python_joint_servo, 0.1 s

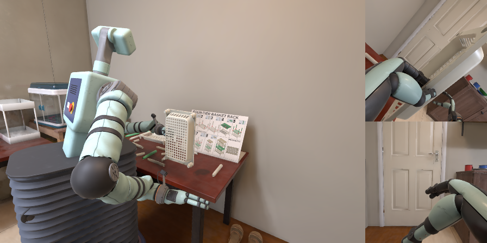R joints -30 53 -25 124 83 110 -46, 252 -479 682, 76 -37 -53, -11 -88 46, 81, tips 13 -10 103, 20 89 104, 5 90 105. L joints 45 23 -51 106 104 -35 47, 353 -148 826, -65 -76 -1, -76 65 10, 0, tips 13 -33 103, 18 -41 105, 4 -43 104. Torso joints 132. Base. Camera -140 -850 1109, 63 74 -24, 77 -64 2
right.servo_j([-0.521, 0.923, -0.432, 2.156, 1.445, 1.921, -0.804])
right.gripper.move(0.081)
right.move_thumb(0.013, -0.010, 0.103)
right.move_index(0.020, 0.089, 0.104)
right.move_middle(0.005, 0.090, 0.105)
left.servo_j([0.777, 0.405, -0.896, 1.856, 1.812, -0.607, 0.816])
left.gripper.move(0.000)
left.move_thumb(0.013, -0.033, 0.103)
left.move_index(0.018, -0.041, 0.105)
left.move_middle(0.004, -0.043, 0.104)
torso.move(0.132)
base.move(0.000, 0.000, 0.000)

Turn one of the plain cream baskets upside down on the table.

left.servo_j([0.730, 0.379, -0.887, 1.803, 1.873, -0.637, 0.705])
left.move_thumb(0.018, -0.057, 0.091)
left.move_index(0.015, -0.020, 0.093)
left.move_middle(0.004, -0.037, 0.101)
